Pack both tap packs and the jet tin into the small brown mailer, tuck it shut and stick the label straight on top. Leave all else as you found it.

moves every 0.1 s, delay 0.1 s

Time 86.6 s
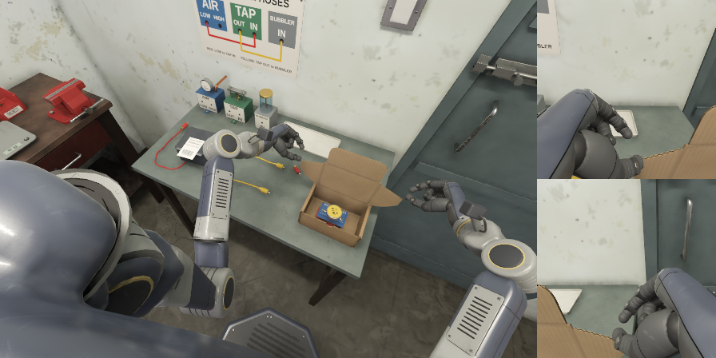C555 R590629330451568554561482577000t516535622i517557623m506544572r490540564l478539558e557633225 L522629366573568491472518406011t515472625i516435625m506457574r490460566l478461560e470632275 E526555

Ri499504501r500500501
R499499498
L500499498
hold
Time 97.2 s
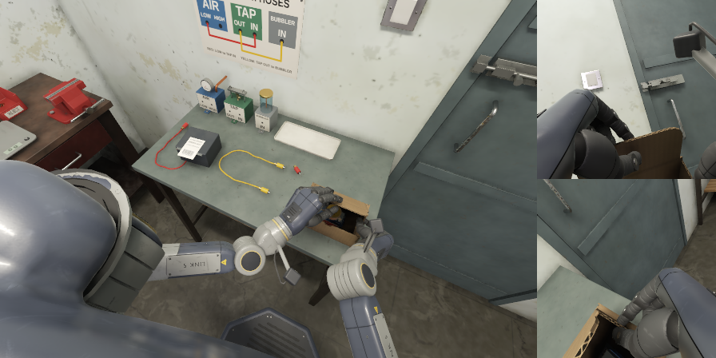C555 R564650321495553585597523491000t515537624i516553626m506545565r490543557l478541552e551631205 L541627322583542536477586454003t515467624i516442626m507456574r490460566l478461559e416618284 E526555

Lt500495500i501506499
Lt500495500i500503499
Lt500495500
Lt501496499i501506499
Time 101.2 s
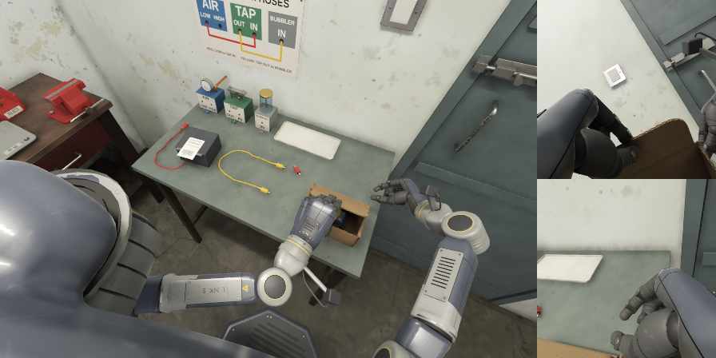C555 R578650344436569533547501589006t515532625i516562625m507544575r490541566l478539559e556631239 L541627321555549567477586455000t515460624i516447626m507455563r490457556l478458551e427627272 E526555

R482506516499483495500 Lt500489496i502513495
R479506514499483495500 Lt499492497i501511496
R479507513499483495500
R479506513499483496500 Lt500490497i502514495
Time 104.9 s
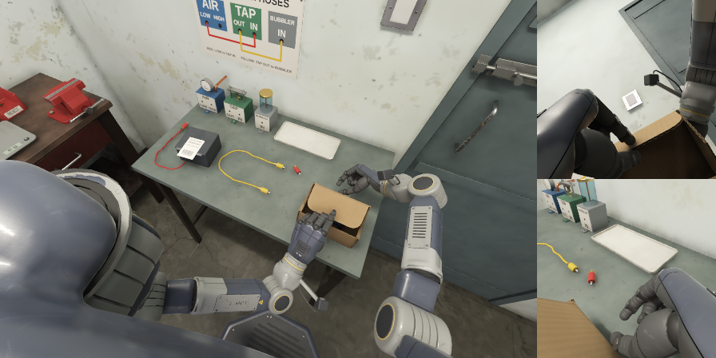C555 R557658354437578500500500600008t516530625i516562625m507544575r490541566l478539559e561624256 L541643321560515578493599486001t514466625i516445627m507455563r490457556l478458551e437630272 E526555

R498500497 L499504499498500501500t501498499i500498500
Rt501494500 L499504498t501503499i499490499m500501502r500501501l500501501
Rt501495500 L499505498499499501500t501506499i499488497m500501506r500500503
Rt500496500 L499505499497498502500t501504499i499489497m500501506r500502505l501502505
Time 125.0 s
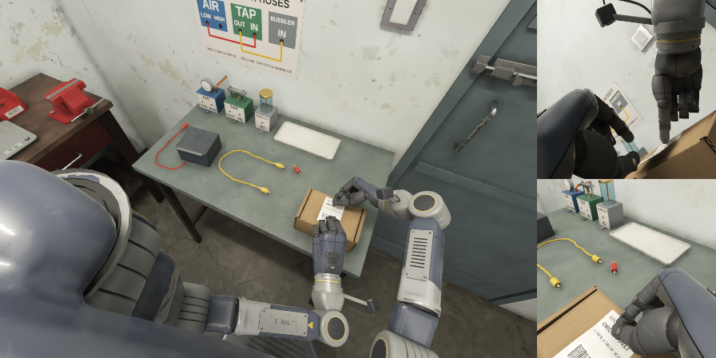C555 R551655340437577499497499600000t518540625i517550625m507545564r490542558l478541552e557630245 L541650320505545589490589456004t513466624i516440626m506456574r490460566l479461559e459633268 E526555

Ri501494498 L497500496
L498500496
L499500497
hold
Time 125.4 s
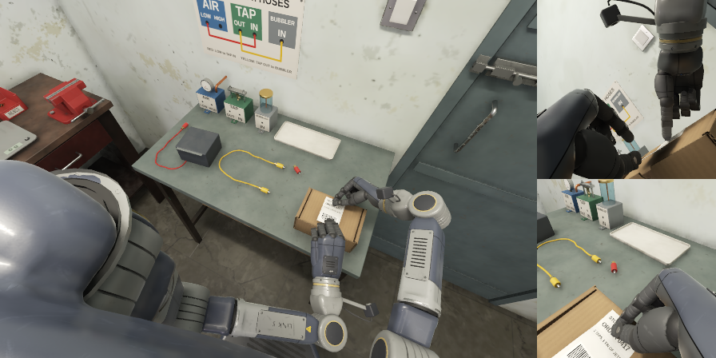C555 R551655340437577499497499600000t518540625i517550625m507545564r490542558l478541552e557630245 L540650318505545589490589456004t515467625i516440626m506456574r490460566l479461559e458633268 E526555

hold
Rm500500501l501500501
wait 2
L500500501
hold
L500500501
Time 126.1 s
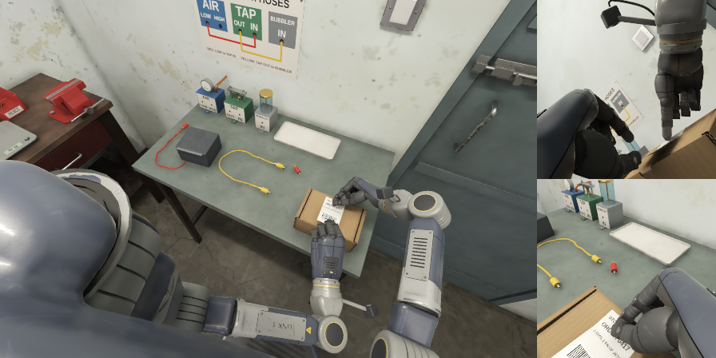C555 R551655340437577499497499600000t519540625i517550625m507545565r490542558l479541553e557630245 L540650318505545589490589456004t515467625i516440626m506456574r490460566l479461559e458633268 E526555

hold
hold
L495500491
L489499483499502500500t500501500i499499500
R498508498499501499500 L485497485497506500500
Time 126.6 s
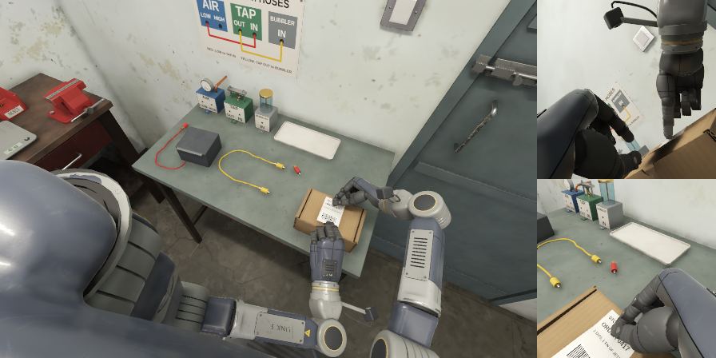C555 R551655340437577499497499600000t519540625i517550625m507545565r490542558l479541553e557630245 L539650315506545589489589456004t515467625i516440626m506456574r490460566l479461559e458633268 E526555

R498507498 L482494490496509500500t500502500i500498500
R498501498r500500501 L479492495494512499500e458493517
R498494497 L478491497493515499500t500502500i500498500
R495487491m500499501 L478490498493516500500
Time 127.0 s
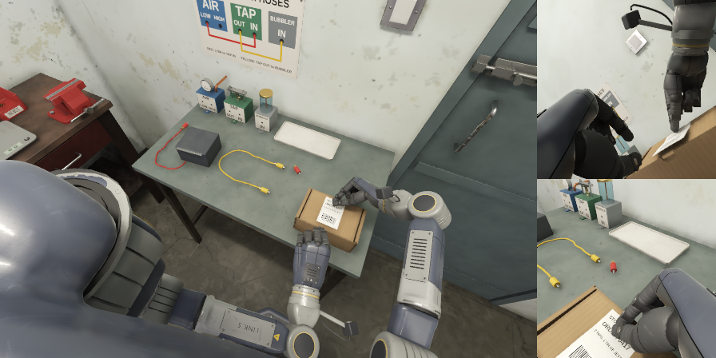C555 R551654340437578499498500600000t517541625i517551626m507545565r490542558l479541553e557630244 L531647311520552583482585451006t515468625i516438626m506456574r490460566l479461559e443632273 E526555

R492483484500501500500t499508497l500499501 L478490498493516500500t500502500i499498500
R489487477i501493498 L478489499494514500500
R488492473 L479488502494512501500t501502500i500497500
R488498474 L481488507494511502500t501503500
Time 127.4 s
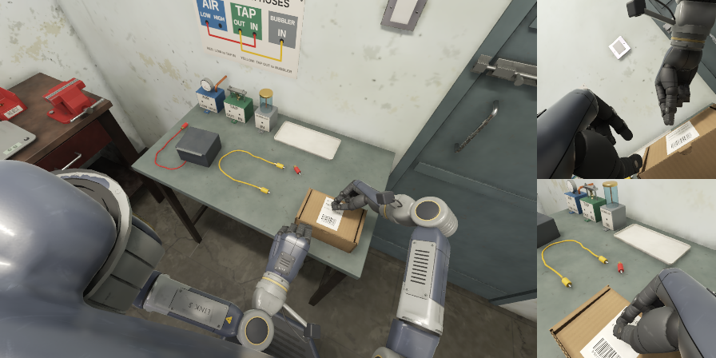C555 R547649332437578500499500600000t516541625i517552626m507544566r490542559l478540554e556631238 L522643310537560571470580448009t515471625i515436626m506456574r490460566l479461559e423623281 E526555

R489503477 L481488511494509502500
R493503486t500508498i501494498m500500501r500499501 L481487515494506503500t500503500i500497500
Rt499506499i500496499m500500502r500499502l501500501 L481486517494505504500e473468511
Rt499505498i500498499m500500503r500499502l501499502 L482486518494504504500t500503500i500496500e475467511
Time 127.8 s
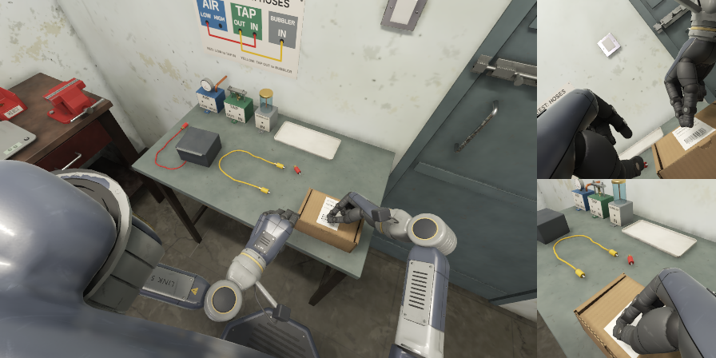C555 R543649324437578500499500600000t516540625i517551625m507544567r490542560l478540554e553633229 L514638315542569559460573444014t515474625i515433626m506456574r490460566l479461559e408610288 E526555

R501501499t499505498m500500503r500499503l501499503 L483487516494504504500
R501507499t500505498i501496499m500500503 L490491509
R500513499t500506498i501494498m500500501r500500501l500501500
R500516499i501494498m500500499r500501499l500501499 L500499499
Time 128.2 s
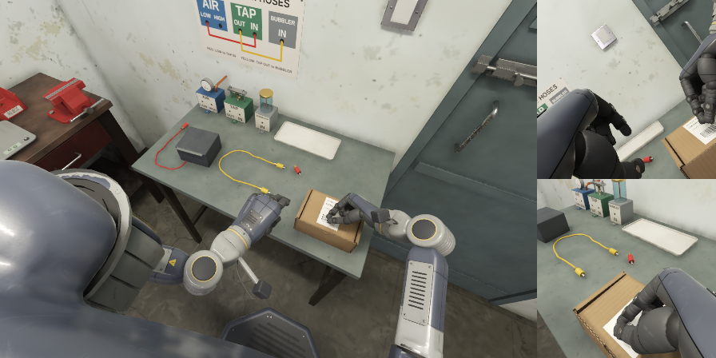C555 R543651324437578499499500600000t516541625i516553626m507544570r490540563l479539557e554633228 L509633321542574552454567442018t515476625i516430626m506456574r490460566l479461559e399597291 E526555

R500515498r500501498
R501509499t500505498m500500498l500500499
Rt499507498i501493498
Rt499509497i501492497m500500498r500500498l500500498
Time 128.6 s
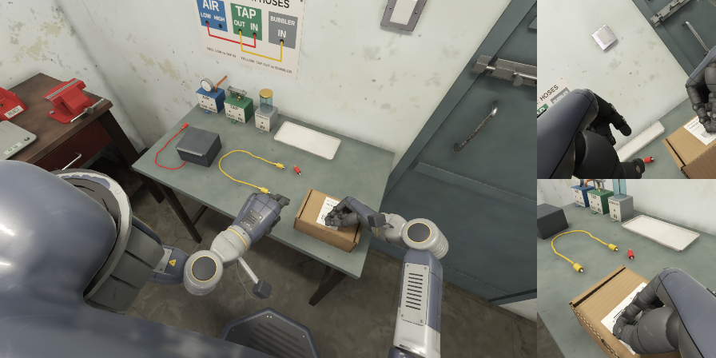C555 R543655325437577500499499600000t517541625i517552626m507544569r490541561l479540555e553633228 L508633321542574553454567442018t515476625i516430626m506456574r490460566l479461559e399597291 E526555

R500503499m500500497r500501497
R501496499l500501498
R502489502t499510497i502491497m500501498
R506488512l500501499
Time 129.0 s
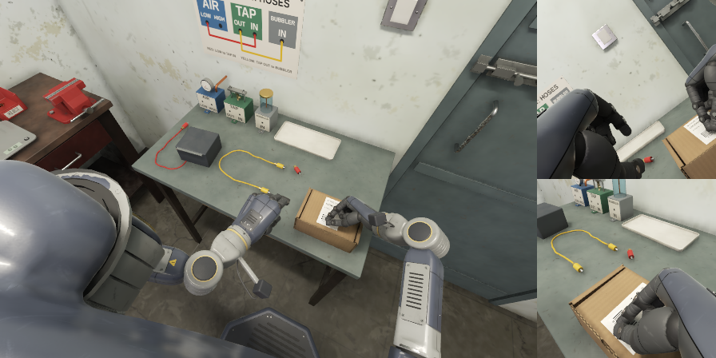C555 R543655325437578499499500600000t516541625i517552626m507544566r490542559l478540553e553633228 L508634321542574553454567442018t515476625i516430626m506456574r490460566l479461559e399597291 E526555

R509496518r500500499
R507507513i501491497m500500499
R503514504
R501510499
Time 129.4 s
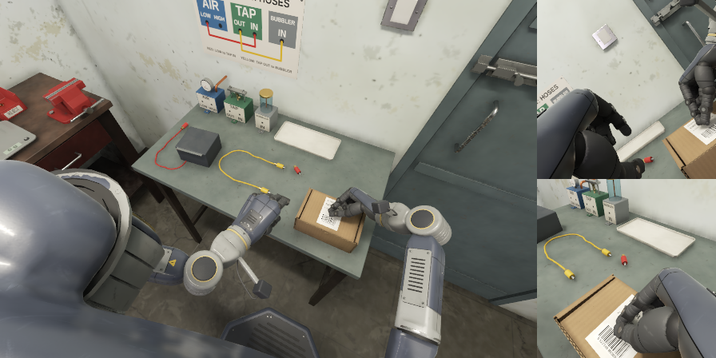C555 R546654330437578499499500600000t516542625i517552626m507545565r490542558l478541553e555632234 L508633321542574552454567442018t515476625i516430626m506456574r490460566l479461559e399597291 E526555

Rt499509497
Rm500500501
Ri501491497r500500501
hold
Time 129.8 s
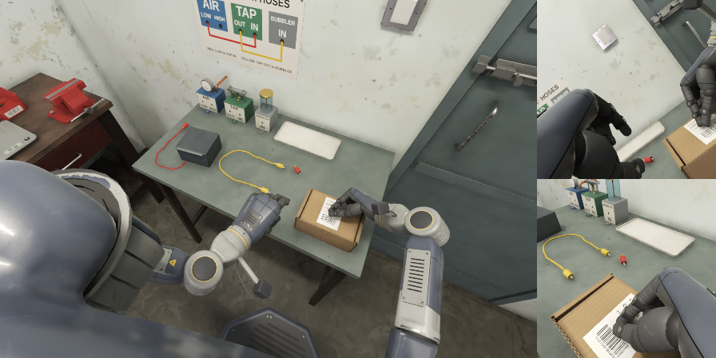C555 R547655331437577500499499600000t517542625i517552626m507545565r490542557l478541552e555632234 L509633321542574553454567442018t515476625i516430626m506456574r490460566l479461559e399597291 E526555

Rt499508497m500500501l501499501
Ri501492497
hold
Ri501491497
Rt498509497
Rm500500499r499500499l500501499
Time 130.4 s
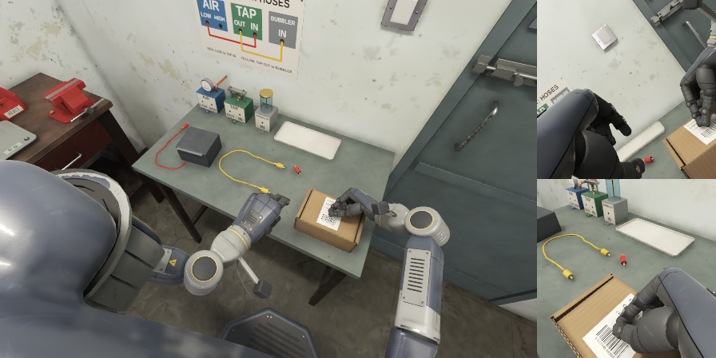C555 R547655331437577500499499600000t517541625i517552626m507545566r490542559l479540553e555632234 L509633321542574553454567442018t515476625i516430626m506456574r490460566l479461559e399597291 E526555

Ri501492497
L501499498
Rm500500501r500500501l500500501
Ri501491497r501500500
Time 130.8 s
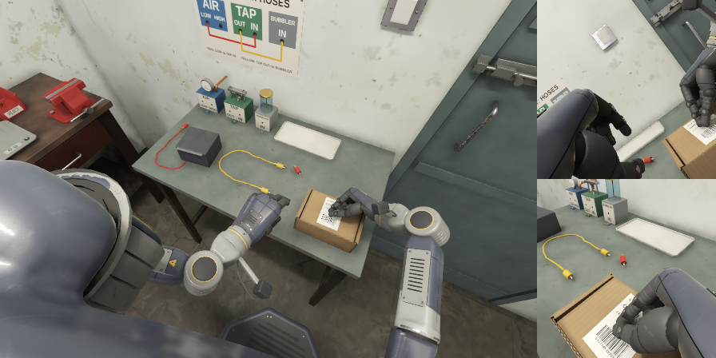C555 R547655331437577500499499600000t517541625i517552626m507545565r490542558l478541552e555632234 L509633321542574552454567442018t515476625i516430626m506456574r490460566l479461559e399597291 E526555

Rm499500500l501500500
Rm500500499r500500499
Ri501492497l500500499
R500499497
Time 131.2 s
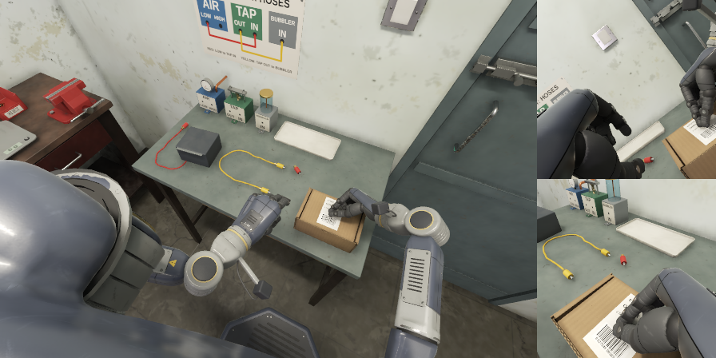C555 R547655331437577500499499600000t517542625i517552626m506545565r490542558l479541553e555632234 L509633321542574553454567442018t515476625i516430626m506456574r490460566l479461559e399597291 E526555

R500487497m500500501r500500501
R504476495500500499500t499507498i501492498l501499501
R511473491500501499500t500503499i501497499m500499504r500498503l501499503
R520477485500503498500t499495500i499505500m500500506r500497504l500499504
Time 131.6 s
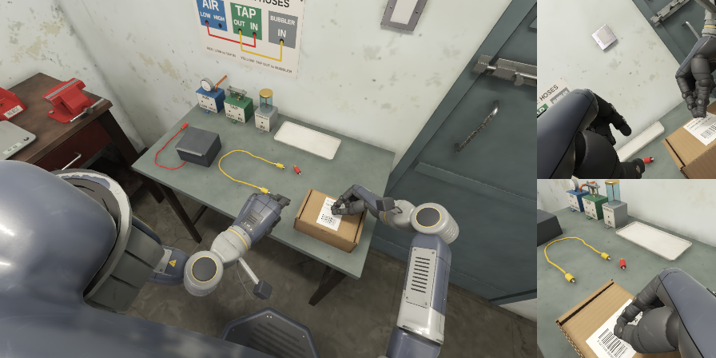C555 R548648329438578500499500600000t516542625i516552626m507544566r490542559l479541553e555632234 L509633321542574552454567442018t515476625i516430626m506456574r490460566l479461559e399597290 E526555

R529481479500504497500t499494500i499507500m500500506r500499506l500499503 L500500498
R534483476500504497500i499510501m500500505
R536483476500504497500t500494499i499508499r500501503l500500502
R536483476499504497500i499504499r500500502
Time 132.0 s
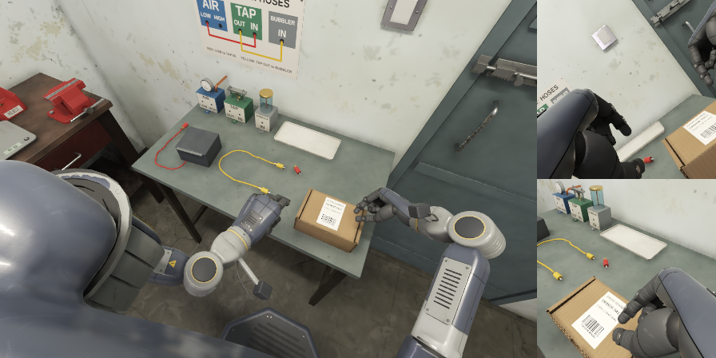C555 R561640321441581504506500600001t515536625i516559626m507544573r490540565l478539557e556632233 L509633321542574553454567442018t515476625i516430626m506456574r490460566l479461559e399597291 E526555

R536483476499504496500t500494500i499504500l500500502
R535483476500504496500t500494500i499506500
R535483476500504497500t500494500
R527488481499503498500i500504500l501500501
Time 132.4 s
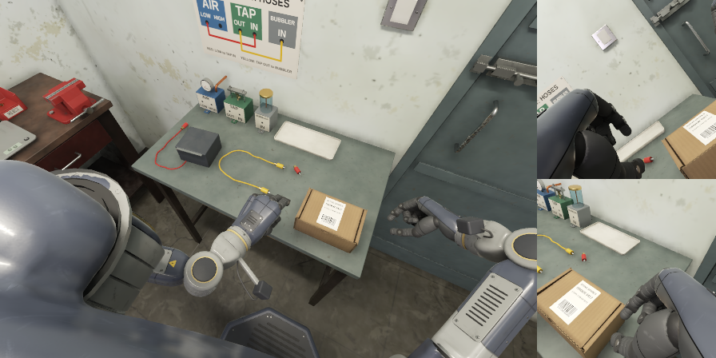C555 R577633311446584507513500599011t515529624i515565626m507544574r490540566l478539559e558632234 L509633321542574553454567442018t515476625i516430626m506456574r490460566l479461559e399597291 E526555

R512494491
hold
hold
hold
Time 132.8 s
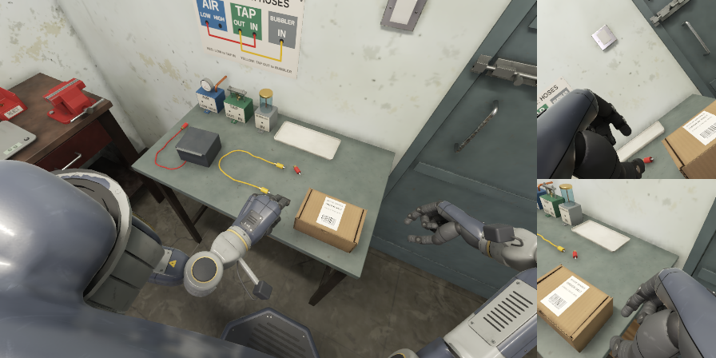C555 R582630307447585508515500599015t515526624i515567626m507544574r490540566l479539560e560632236 L508633321542574553454567442018t515476625i516430626m506456574r490460566l479461559e398597291 E526555

R500500499
hold
hold
hold
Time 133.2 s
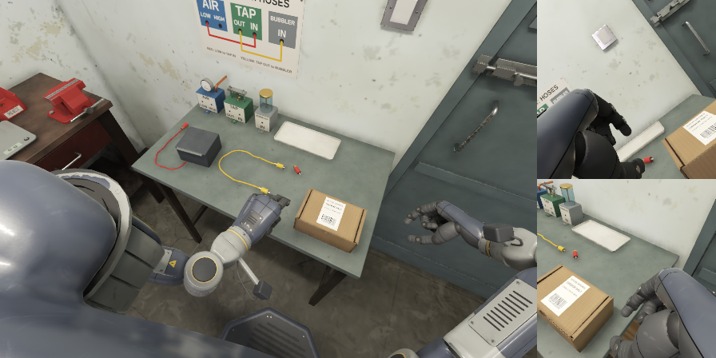C555 R582630307447585508515500599015t515526624i515567626m507544574r490540566l479539560e560631236 L509633321542574553454567442018t515476625i516430626m506456574r490460566l479461559e399597291 E526555

hold
hold
hold
hold
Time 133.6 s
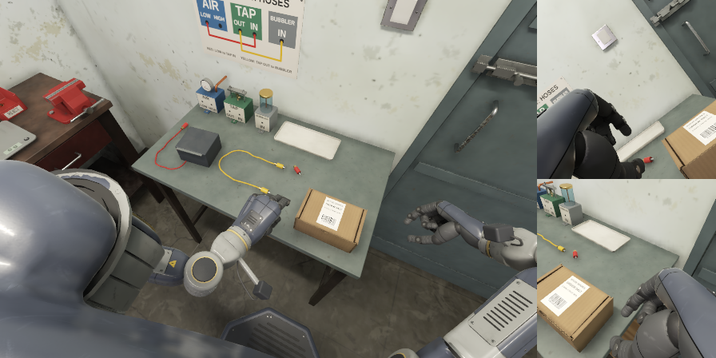C555 R582630307447585508515500599015t515526624i515567626m507544574r490540566l479539560e560631236 L509633321542574553454567442018t515476625i516430626m506456574r490460566l479461559e399597291 E526555

done
